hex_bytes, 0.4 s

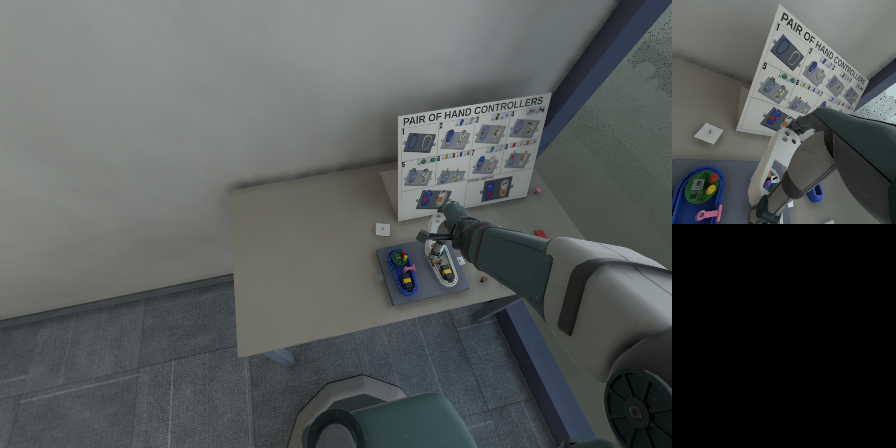R 249 638 340, -10 99 8, 35 -4 93, 96, tips 15 -19 119, 21 112 122, 4 111 123. Base. Head 77 60. Camera 764, 0 87 50, 100 0 0

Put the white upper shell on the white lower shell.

B744DE8E982B81D60900080980F7FE80E8037F7800800800800800800800800
